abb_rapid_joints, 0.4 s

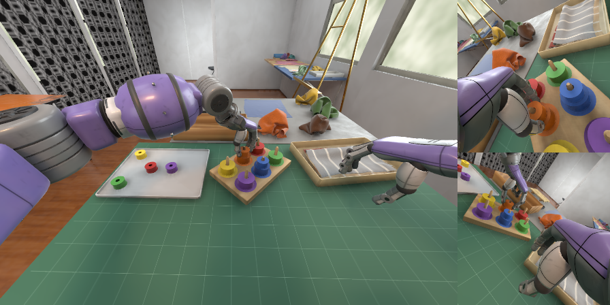R joints 113 99 -62 139 -96 53 -156, 433 -274 122, 16 7 -98, 92 36 18, 60, tips 15 9 125, 21 84 125, 4 84 125, -13 85 122. L joints 128 20 -86 83 79 -59 19, 623 -51 64, 0 0 -100, -69 72 0, 29, tips 14 -24 124, 24 -68 125, 6 -68 126, -10 -43 56. Torso joints 246. Base. Head 0 37. Camera 220 0 361, 80 0 -60, 0 -100 0
T_ROB_R: MoveAbsJ [113.0,99.2,-62.2,138.9,-95.8,53.1,-155.6], vmax, fine, tool0;
T_ROB_R: g_MoveTo 59.7;
T_ROB_R: Set_thumb [15.0,9.4,124.6];
T_ROB_R: Set_index [20.7,84.3,125.3];
T_ROB_R: Set_middle [3.9,84.0,125.4];
T_ROB_R: Set_ring [-12.9,84.7,121.8];
T_ROB_L: MoveAbsJ [127.6,20.5,-85.9,82.5,78.5,-58.7,18.7], vmax, fine, tool0;
T_ROB_L: g_MoveTo 29.3;
T_ROB_L: Set_thumb [14.1,-23.9,124.3];
T_ROB_L: Set_index [23.8,-68.1,125.2];
T_ROB_L: Set_middle [5.8,-68.1,125.6];
T_ROB_L: Set_ring [-9.9,-42.8,55.7];
Set_torso [245.8];
Set_base [0.0,0.0,0.0];
Set_head [0.0,37.2];

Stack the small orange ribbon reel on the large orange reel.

T_ROB_R: Set_thumb [15.0,9.7,124.6];
T_ROB_R: Set_index [20.7,84.4,125.3];
T_ROB_R: Set_middle [3.9,84.1,125.4];
T_ROB_R: Set_ring [-12.9,84.8,121.8];
T_ROB_L: g_MoveTo 36.2;
T_ROB_L: Set_thumb [14.0,-19.4,124.4];
T_ROB_L: Set_index [23.8,-72.3,125.3];
T_ROB_L: Set_middle [5.8,-72.3,125.7];
T_ROB_L: Set_ring [-9.8,-42.9,55.7];
Set_base [-0.1,-0.2,0.0];
Set_head [0.1,37.2];
